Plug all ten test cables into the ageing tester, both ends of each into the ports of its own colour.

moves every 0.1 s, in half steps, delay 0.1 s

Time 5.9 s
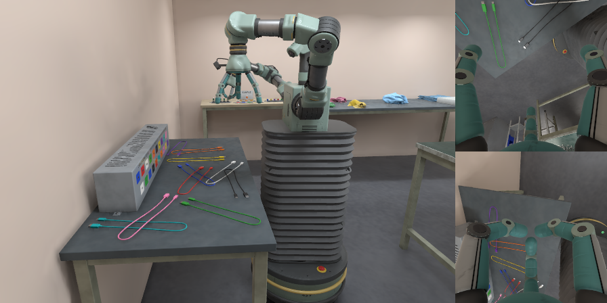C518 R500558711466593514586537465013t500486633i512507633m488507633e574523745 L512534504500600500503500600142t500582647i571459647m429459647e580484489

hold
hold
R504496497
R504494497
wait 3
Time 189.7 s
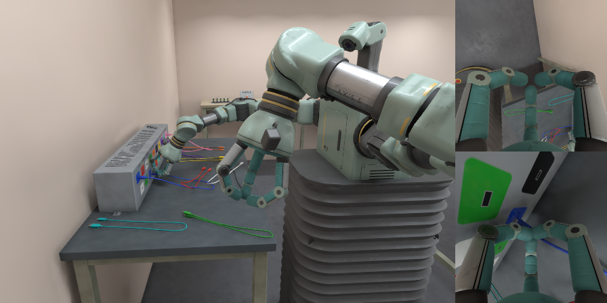C518 R428613524444583498583556505000t500496631i507504632m494504632e519553563 L510558353465593486415462464013t500514632i512493632m488493633e580528320

R473492498500498514500
R467494498500498514500
R463492497500498512500
R461492497499498510500
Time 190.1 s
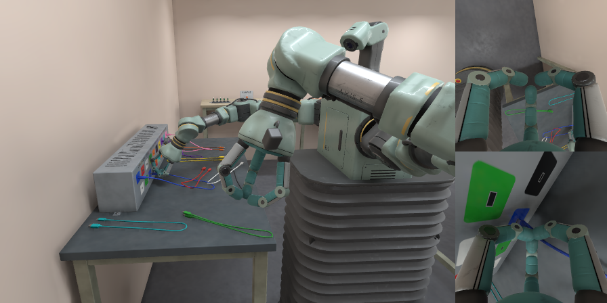C518 R427613524440580498580560504000t500498631i507507631m493506631e519555564 L510557353465593486415462464013t500514632i512493632m488493633e580528320

R463496497t500514487
R465502499i476483477m524483477
R475508495
R490510497
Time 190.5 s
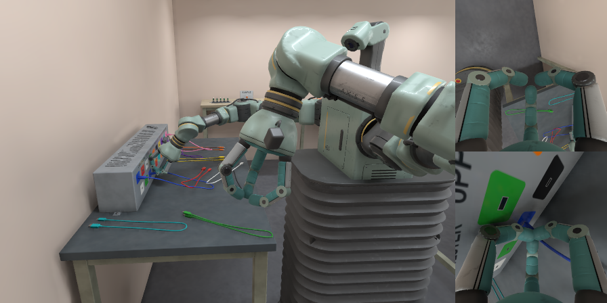C518 R425612524437578497578563504000t500498631i507506631m493506631e519555564 L510558353465593486415462464013t500514632i512493632m488493633e580528320

R500506500
R504502501
R504502501t500514486e498494498
hold
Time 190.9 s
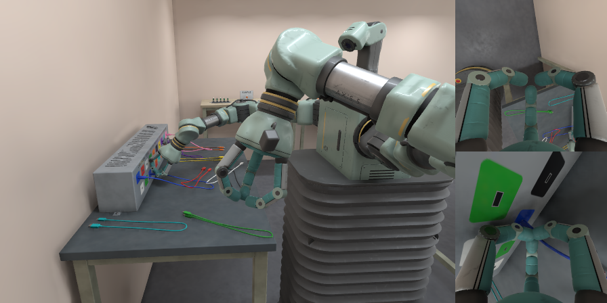C518 R426613523437578497578563505000t500497631i507505632m493505632e519555565 L509558353465593485415462463013t500514632i512493632m488493633e580528320

Ri476485476
Rm525485475
hold
R498498502i475485475
R500498502t500513487i478487478m522487478
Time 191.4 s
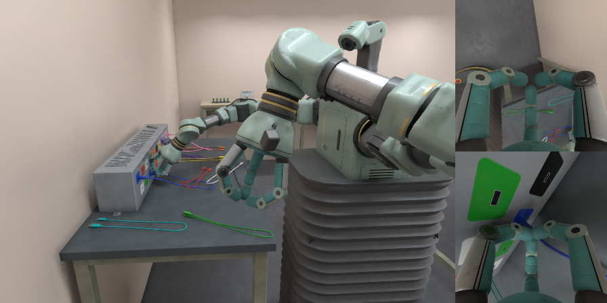C518 R426613523437578497578563505000t500496632i507504632m493504632e520554565 L509558353465593486415462464013t500514632i512493632m488493633e580528320

R505500503t500503494i488493489m511493489
R508500503t500491500i502501498m497501498
R511500505t500487502i508505501m492505501
R515500504t500490502i509506501m491506501
R516498502m493505502
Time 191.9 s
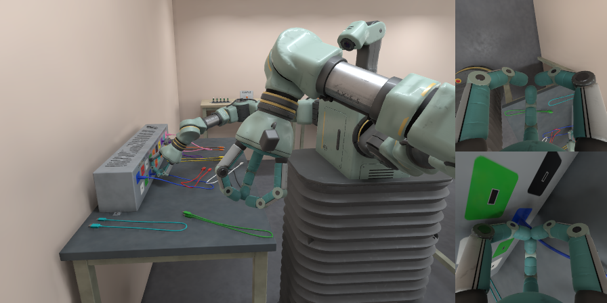C518 R427613523437578497578563505004t500489631i509504631m491504631e520554566 L509558353465593486415462464013t500514632i512493632m488493633e580528320

R518492501i503502501m497502501
R516484502
R518470501i499500500
R518454501
